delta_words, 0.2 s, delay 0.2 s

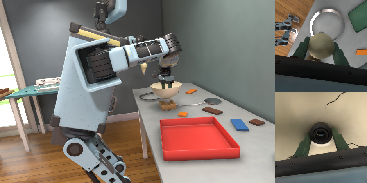R 167 333 1120, 0 100 0, -49 0 87, 53. L 30 171 1384, -1 100 -1, 89 1 46, 55. Base. Camera 438, -3 26 96, 100 10 0

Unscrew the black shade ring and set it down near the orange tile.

R near 4 ccw 49 close 5 L up 1 near 1 tipaway 0 close 5 B500500500
